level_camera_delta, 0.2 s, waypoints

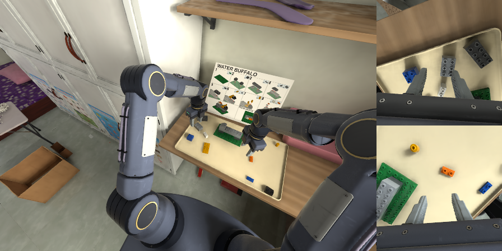R 279 607 345, 0 100 1, 17 1 -98, 47. L 43 618 525, 0 100 -1, 79 1 61, 47. Base. Camera 1519, 0 78 63, 100 0 0

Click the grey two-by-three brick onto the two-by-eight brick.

R529507442500470500500 L514509509501500499500 B500500500
